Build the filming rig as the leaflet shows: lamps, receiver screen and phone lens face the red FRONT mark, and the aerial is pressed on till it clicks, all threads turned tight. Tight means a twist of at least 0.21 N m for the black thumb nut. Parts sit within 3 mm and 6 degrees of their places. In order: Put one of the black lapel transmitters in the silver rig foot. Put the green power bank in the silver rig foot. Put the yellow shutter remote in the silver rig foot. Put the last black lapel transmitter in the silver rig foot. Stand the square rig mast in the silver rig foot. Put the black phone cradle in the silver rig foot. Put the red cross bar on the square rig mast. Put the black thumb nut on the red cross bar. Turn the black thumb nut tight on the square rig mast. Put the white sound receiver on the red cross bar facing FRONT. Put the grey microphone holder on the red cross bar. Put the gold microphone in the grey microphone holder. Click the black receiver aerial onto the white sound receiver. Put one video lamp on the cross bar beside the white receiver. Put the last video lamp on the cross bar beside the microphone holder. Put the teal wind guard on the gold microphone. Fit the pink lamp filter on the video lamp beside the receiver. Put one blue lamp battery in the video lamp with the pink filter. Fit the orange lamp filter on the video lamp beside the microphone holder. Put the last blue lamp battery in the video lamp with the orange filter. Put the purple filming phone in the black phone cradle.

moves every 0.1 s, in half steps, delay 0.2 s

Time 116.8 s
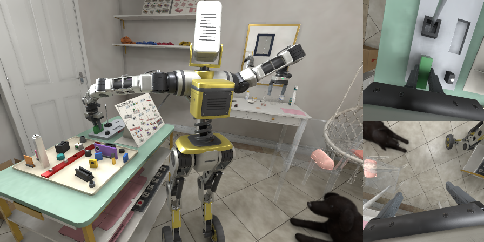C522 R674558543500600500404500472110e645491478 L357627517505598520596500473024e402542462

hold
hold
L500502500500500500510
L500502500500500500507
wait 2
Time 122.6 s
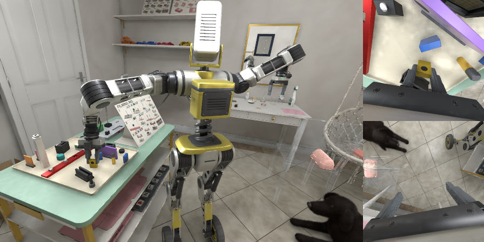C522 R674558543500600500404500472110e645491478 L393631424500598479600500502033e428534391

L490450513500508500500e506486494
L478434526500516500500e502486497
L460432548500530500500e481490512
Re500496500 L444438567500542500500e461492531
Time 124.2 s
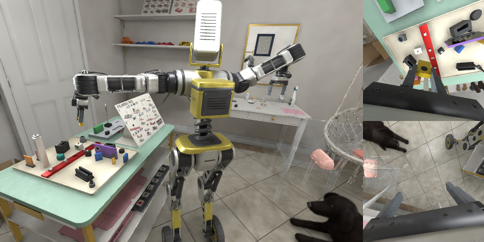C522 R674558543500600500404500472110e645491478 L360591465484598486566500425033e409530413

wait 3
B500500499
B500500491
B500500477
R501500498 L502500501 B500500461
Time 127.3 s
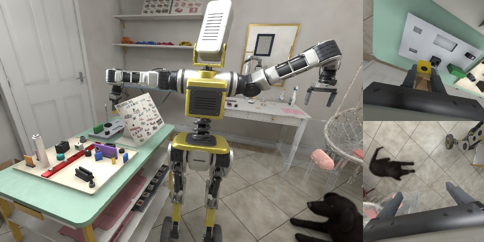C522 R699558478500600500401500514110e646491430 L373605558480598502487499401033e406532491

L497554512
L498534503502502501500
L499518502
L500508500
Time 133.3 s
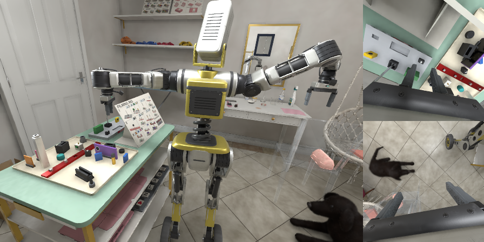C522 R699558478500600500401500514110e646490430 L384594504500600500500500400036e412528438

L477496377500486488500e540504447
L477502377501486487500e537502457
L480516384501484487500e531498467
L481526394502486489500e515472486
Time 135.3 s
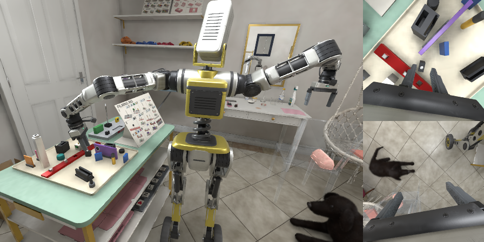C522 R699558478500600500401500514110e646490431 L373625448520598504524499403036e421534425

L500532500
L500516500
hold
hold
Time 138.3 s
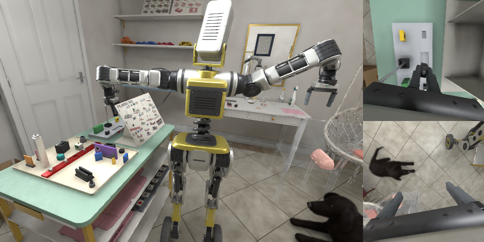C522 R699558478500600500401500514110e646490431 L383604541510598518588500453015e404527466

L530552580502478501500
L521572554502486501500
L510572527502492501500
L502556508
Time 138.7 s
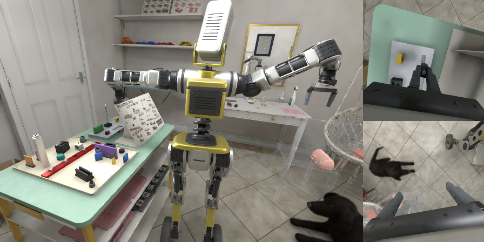C522 R699558478500600500401500514110e646490431 L390613562506598519595500470015e405531485

L498534499
L500516500500500500500
L500510500
L500508500
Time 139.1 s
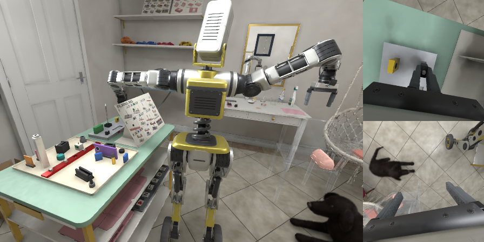C522 R699558478500600500401500514110e646490431 L391624564505598520596500473015e407535492

hold
L498502499
hold
hold
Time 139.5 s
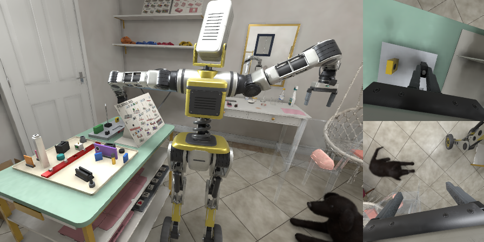C522 R699558478500600500401500514110e646490431 L391625564505598520596500473015e407536493

hold
L500502500
L500506500
L500508500
L500510500
L500510500
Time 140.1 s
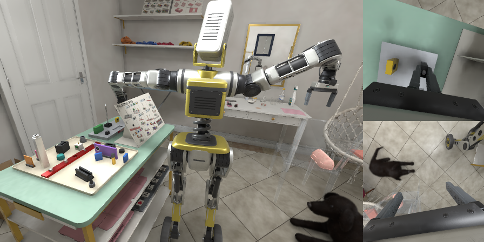C522 R699558478500600500401500514110e646490431 L391626564505598520596500473015e407536494

L500510500
L500512500
L500512500
L500512500
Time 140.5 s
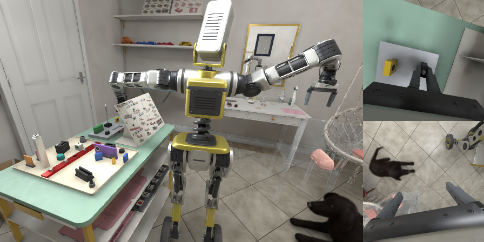C522 R699558478500600500401500514110e646490431 L391628564506598520596500473015e408537495

L500510500
L500508500
hold
hold
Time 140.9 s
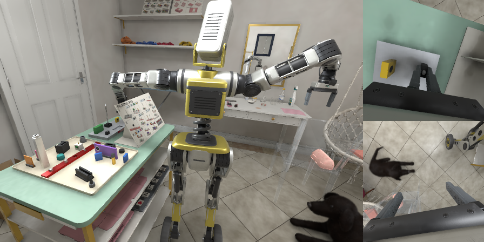C522 R699558478500600500401500514110e646490431 L391631564505598520596500473015e408538496

hold
L501502498
L501500498500500500510
L500500500500500500508
hold
L500500500
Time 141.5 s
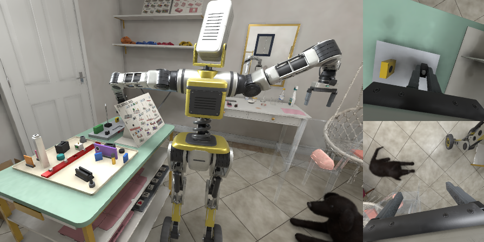C522 R699558478500600500401500514110e646490431 L391631564505598520596500473025e408538496

hold
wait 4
L500486500
L500468500
L499442497
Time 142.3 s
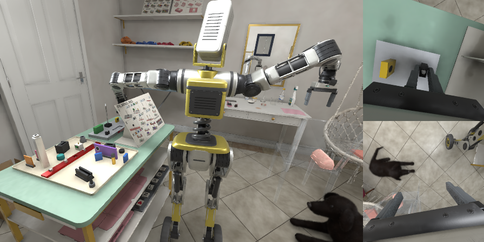C522 R699558478500600500401500514110e646490431 L391631564505598520596500473023e408538496

L497420489500496500500
L487410467500490500500
L479412446501482498500
L469428419501474498500e489476403
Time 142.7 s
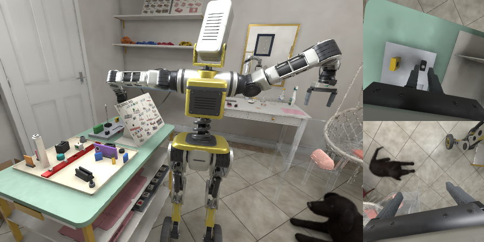C522 R699558478500600500401500514110e646490431 L391619563505598520597501474023e406533489

L462446399500470500500e498484392
L460458391501466498500e508482391
L459460388501464498500
L457460387500466500500
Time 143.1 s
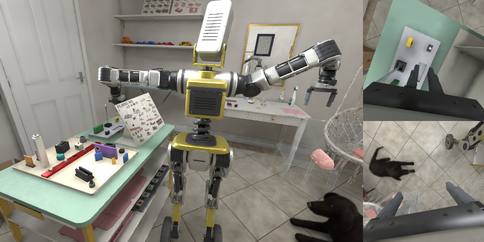C522 R699558478500600500401500514110e646491431 L384602546501598522600501492023e404528468

L456460389500466500500
L454462389503464499500e534482418
L448464391503464499500e535488428
L439466395500464500500e529492447
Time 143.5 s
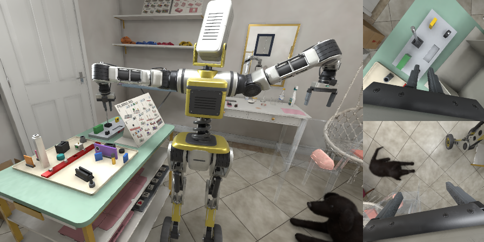C522 R699558478500600500401500514110e646490431 L375593521495597522598500519023e409522446

L429472400500464500500
L417480408502464501500
L409484414501464503500
L403488424499466502500
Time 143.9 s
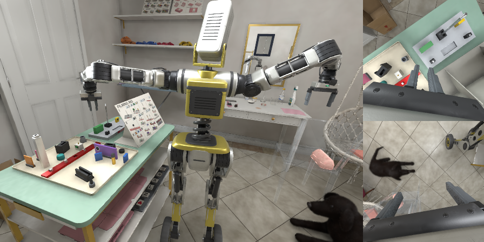C522 R699558478500600500401500514110e646490431 L361586497489597522589500546023e415520433

L405494437500470500500
L421498453501476503500
L440500467499482502500
L463500483499490502500
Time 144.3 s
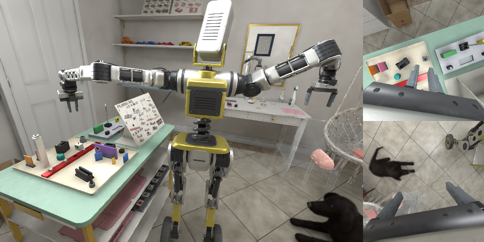C522 R699558478500600500401500514110e646490431 L340583480484597519574499567023e413521437

L484500495499496502500
hold
hold
hold
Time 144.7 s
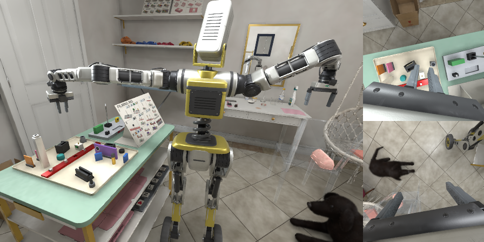C522 R699558478500600500401500514110e646490431 L331583475481597518568500574023e410523443

B500500505
B500500518
R499500502 L498502499 B500500535
L499502497 B500500550
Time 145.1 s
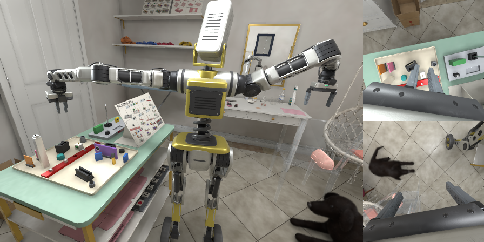C522 R699558480500600500401500512110e646490431 L331583473481597517567500574023e410523442

R498500503 L499500497 B500500558
B500500558
B500500551
B500500537
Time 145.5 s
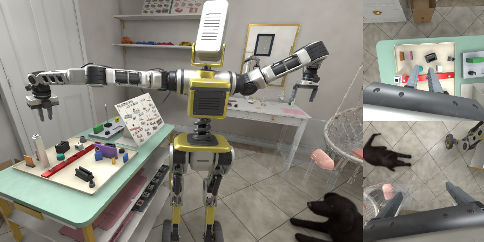C522 R692558506500600500400500497110e648490448 L330583441478597514554501584023e413523426

R501500498 B500500519
L501500503
R504500498 L500500504
hold
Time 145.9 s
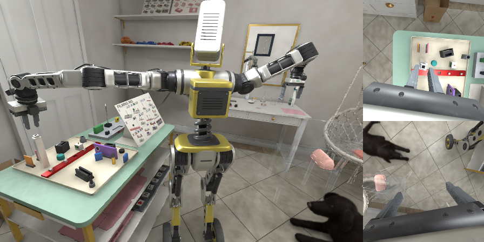C522 R686558521500600499401500487110e647490461 L332583422477597512546500589023e417523412

R500500500
hold
hold
L500500500500500500523
L500504500
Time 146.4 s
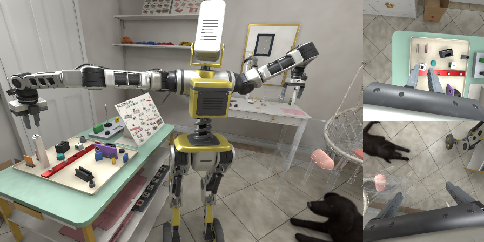C522 R687558520500600500401500488110e647490461 L332583423477597512546500589023e416523412

L499508497
L499520497
L499528497
L498522499
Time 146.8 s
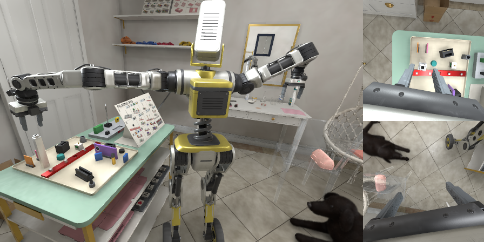C522 R687558520500600500401500487110e647490461 L332584423477597512546500589046e416524412

L500510500
hold
hold
hold
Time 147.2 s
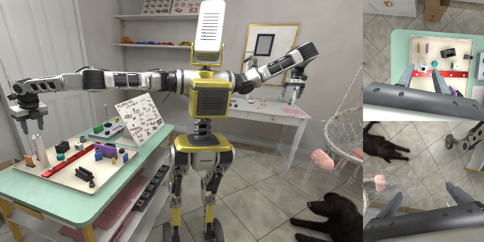C522 R687558520500600500401500487110e647490461 L332588422477597512546500589046e416526412

L500512500
L502528501
L501544503
L499552502
L500556500
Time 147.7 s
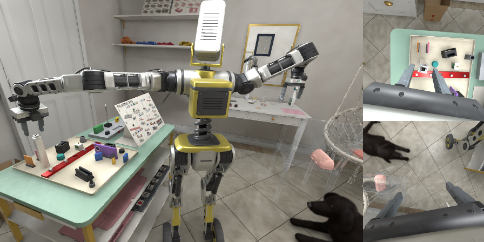C522 R687558520500600500401500487110e647490461 L332591422477597512546500589046e416527412

L501552498
L500534500
L500516500
L500506500
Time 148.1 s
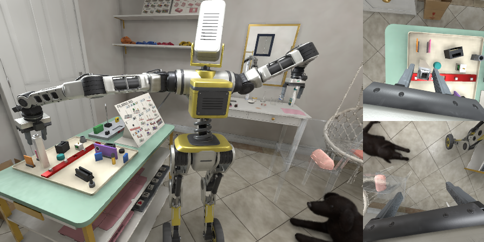C522 R687558520500600500401500487110e647490461 L332603422477597512546500589046e415532414

hold
L500500500
L501500498500500500460
L501500498500500500460
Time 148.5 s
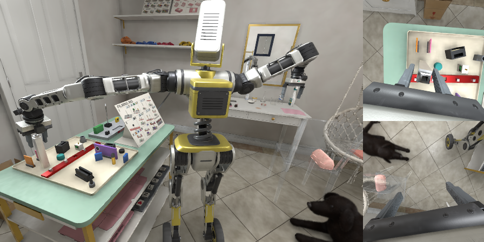C522 R687558520500600500401500487110e647490461 L332605423477597512546500589046e414534414

L500500500500500500466
hold
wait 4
L500486500
L501470505
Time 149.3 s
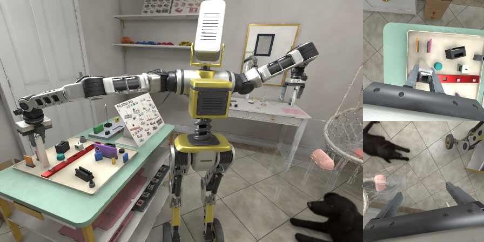C522 R687558520500600500401500487110e647490461 L332605423477597512546500589026e414534414

L506448522500498500500
L511432544e510458487
L518434576500496500500e511458490
L525442603500494500500e505458499
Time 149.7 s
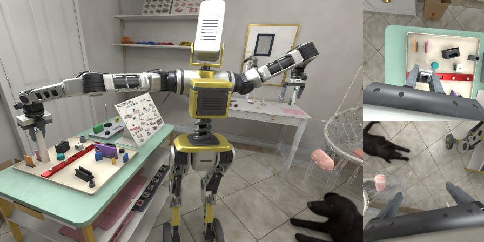C522 R687558520500600500401500487110e647490461 L333597426477597511546500589026e415529413

L529446617500494500500
L531448618502494501500
L530450619502494501500
L528450618e480482535
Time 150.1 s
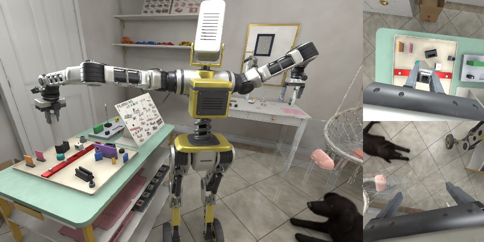C522 R687558520500600500401500488110e647490461 L339584449476597510542501591026e416519413

L528450618501496498500e478494538
L529448617501494498500e473500547
L531448618500494500500e471504553
L530450619502494501500e468514562
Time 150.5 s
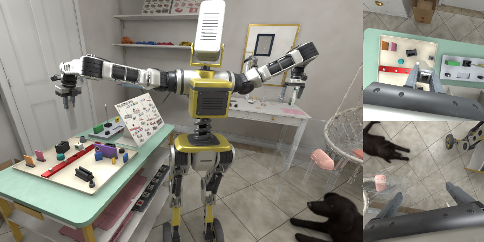C522 R687558520500600500401500487110e647490461 L345573475476597509539501592026e412515420

L528450618502494501500e466524573
L528448618500494500500e466540589
L530448619500494500500
L528450618502496501500e477578630
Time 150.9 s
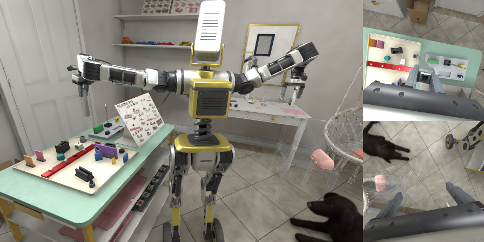C522 R687558520500600500401500487110e647491461 L352562501476597507534501594026e405518435

L527450616502496501500e494564645
L527452613502494501500
L526456599502496501500
L521470575502498501500
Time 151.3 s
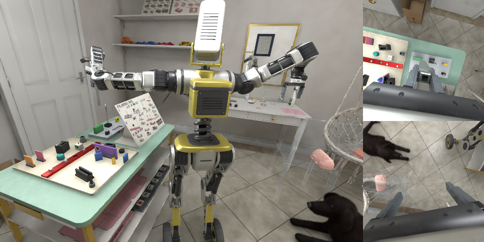C522 R687558520500600500401500487110e647490461 L358551527476597506530501595026e401532463

L512496547501498503500e512490539
L505518524e502498508
L501520510
L501512503
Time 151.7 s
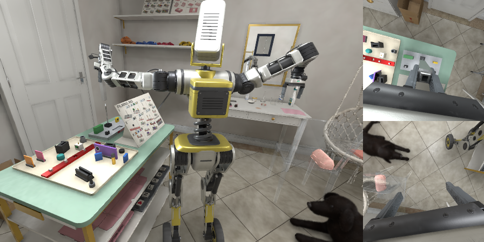C522 R687558520500600500401500487110e647490461 L362548541475597506528502596026e405532483

L500506500
L501504498
L501504498
hold
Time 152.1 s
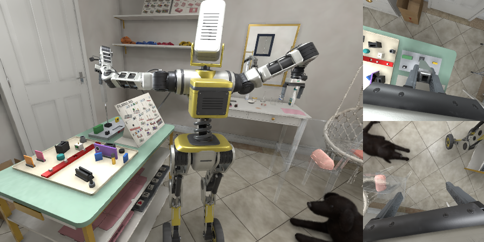C522 R687558520500600500401500488110e647490461 L362551542475597506528501596026e405533483

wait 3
L501500503
L501504503
L501508503
L501508503
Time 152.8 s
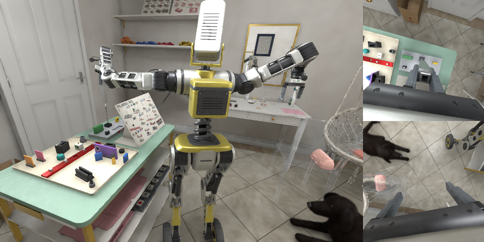C522 R687558520500600500401500487110e647490461 L362552542475597506528501596026e405533482

L501508503
L502508501
L502508501
L500508500
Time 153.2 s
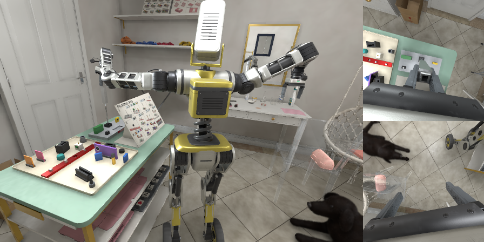C522 R687558520500600500401500487110e647490461 L362554543475597506528501596026e405534482

L500508500
L500502500503500499500
hold
hold
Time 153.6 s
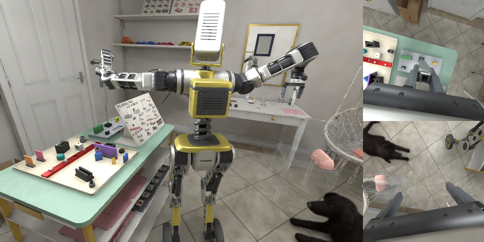C522 R687558520500600500401500487110e647490461 L362556543475597506528501596026e404535481

hold
L502498501
L502500501
L502510501
L502526501
L500544500
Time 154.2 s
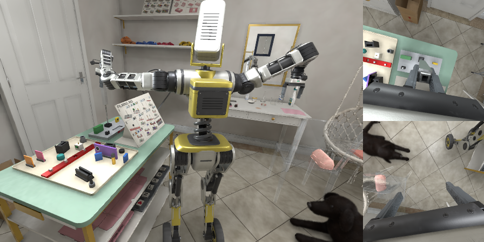C522 R687558520500600500401500487110e647490461 L362556543475597506528501596026e404535481

L500560500
L502566501
L502566501
L502566501
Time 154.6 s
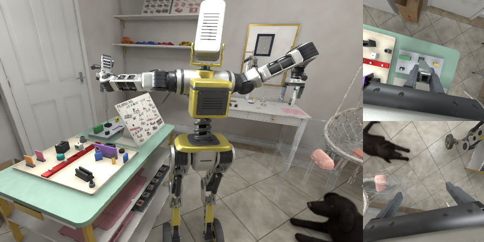C522 R687558520500600500401500487110e647490461 L362566543475597507528501596026e403538477

L501568503
L501568503
L502564501
L502548501
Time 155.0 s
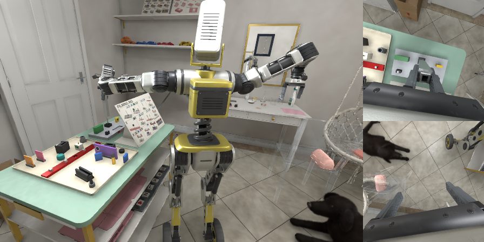C522 R687558520500600500401500487110e647490461 L362582543475597507528501596026e403542474

L501532503
L501514503
hold
L502498501500500500500
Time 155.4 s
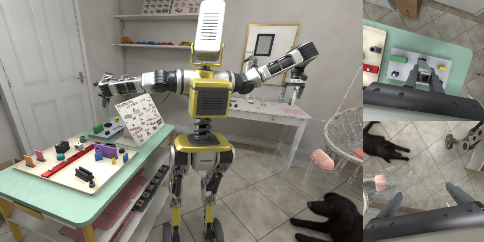C522 R687558520500600500401500487110e647490461 L362593543475597507528500596026e403545472

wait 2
L501500503
L501506503
L501508503
L501508503
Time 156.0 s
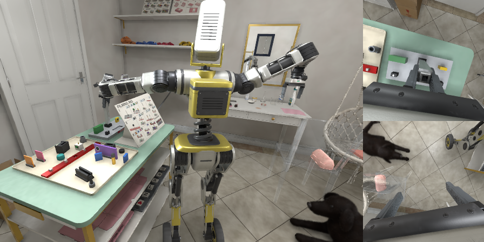C522 R687558520500600500401500487110e647490461 L362594543475597507528501596026e403545472

L501510503
L502510501
L502508501
L501508503
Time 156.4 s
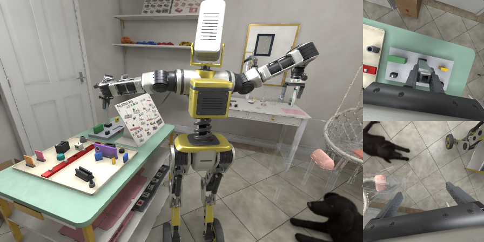C522 R687558520500600500401500487110e647490461 L362597543475597507528500596026e404546472

L501508503
L501510503
L502510501
L502510501
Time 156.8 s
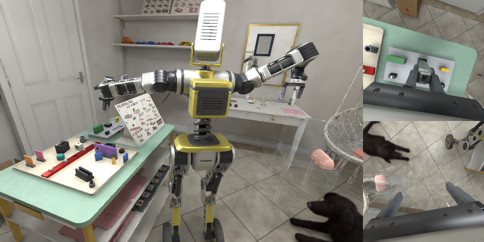C522 R687558520500600500401500487110e647490461 L362599543475597507528500596026e404546472

L501508503
L501508503
L501508503
L501508503
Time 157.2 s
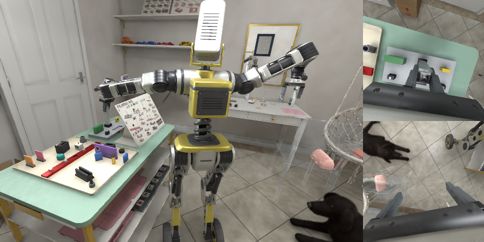C522 R687558520500600500401500487110e647490461 L362602543475597507528500596026e404547472

hold
hold
hold
L500500500
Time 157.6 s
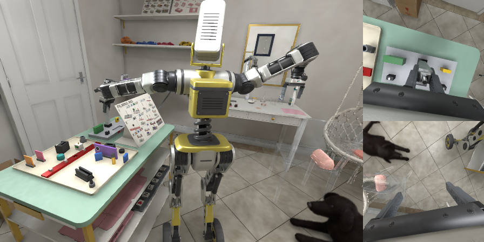C522 R687558520500600500401500487110e647490461 L362603543475597507528500596026e404548473

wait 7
L500500500500500500510
L500500500500500500507
hold
hold
hold
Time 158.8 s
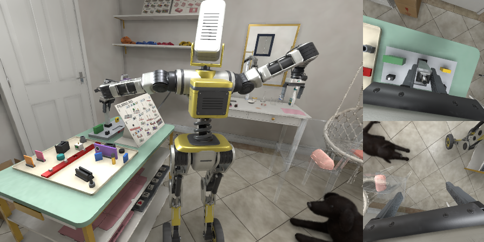C522 R687558520500600500401500488110e647490461 L362603543475597507528500596033e404548473

hold
L500488500
L501470503
L501442503
L501420498
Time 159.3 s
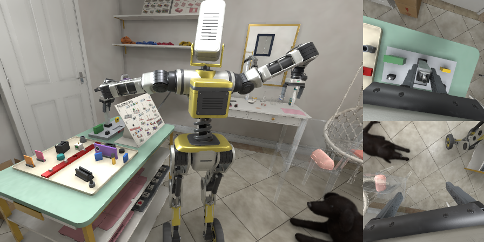C522 R687558520500600500401500487110e647490461 L362601543475597507528500596033e404547472

L502408489
L505408475499500497513
L513426443497502494500
L518452411496504491500
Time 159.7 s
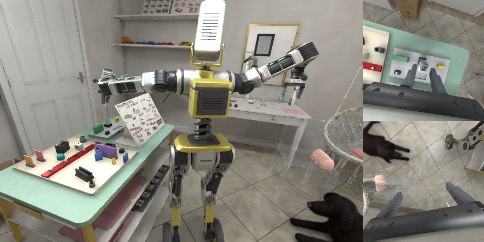C522 R687558520500600500401500487110e647490461 L363583541475597507528500596033e403543472

L523480386497506489500
L528500373496506486500
L530512369495506485500e531390384
L530520369495506485500
